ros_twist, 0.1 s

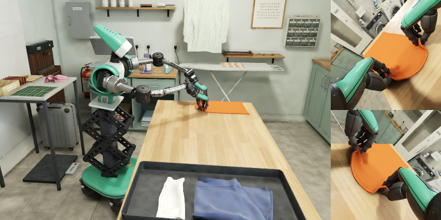R 702 -62 168, 9 3 -100, 89 44 10, 0, tips 14 37 125, 21 51 126, 2 49 126, -13 47 122, -28 49 109. L 696 103 180, 4 -1 -100, -95 30 -4, 0, tips 19 -42 123, 27 -56 126, 5 -54 125, -13 -49 121, -28 -51 109. Base. Camera 672 -1921 879, -12 92 -37, 99 13 0

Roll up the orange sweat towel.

right_twist: {linear: {x: -0.094, y: -0.051, z: 0.025}, angular: {x: -0.05, y: 0.06, z: -0.15}}
right_gripper: {position: 0.000}
right_thumb: {thumb_x: 0.000, thumb_y: 0.000, thumb_z: 0.000}
right_index: {index_x: 0.000, index_y: 0.000, index_z: 0.000}
right_middle: {middle_x: 0.000, middle_y: 0.000, middle_z: 0.000}
right_ring: {ring_x: 0.000, ring_y: 0.000, ring_z: 0.000}
right_little: {little_x: 0.000, little_y: 0.000, little_z: 0.000}
left_twist: {linear: {x: -0.095, y: -0.007, z: 0.002}, angular: {x: 0.00, y: 0.00, z: 0.00}}
left_gripper: {position: 0.000}
left_thumb: {thumb_x: 0.000, thumb_y: 0.000, thumb_z: 0.000}
left_index: {index_x: 0.000, index_y: 0.000, index_z: 0.000}
left_middle: {middle_x: 0.000, middle_y: 0.000, middle_z: 0.000}
left_ring: {ring_x: 0.000, ring_y: 0.000, ring_z: 0.000}
left_little: {little_x: 0.000, little_y: 0.000, little_z: 0.000}
cmd_vel: {linear: {x: 0.000, y: 0.000}, angular: {z: 0.00}}
